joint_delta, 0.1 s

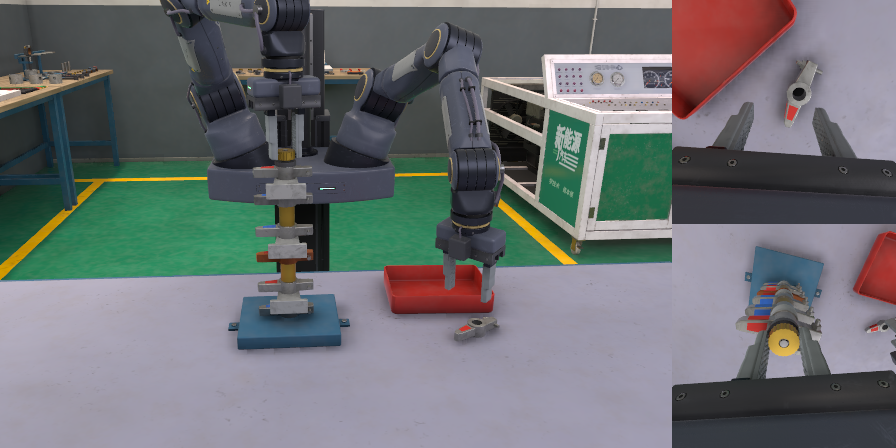R joints -14 51 22 58 -34 85 17, 570 -27 331, 0 0 -100, -32 95 0, 31. L joints 9 64 0 58 -27 62 -40, 607 292 87, -8 6 -99, 71 70 -2, 62. Torso joints 498. Base. Camera 1557 -2 548, -94 6 -33, 6 100 0

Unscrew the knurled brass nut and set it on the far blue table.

R520506544501468511230469 L468499477484519549599500
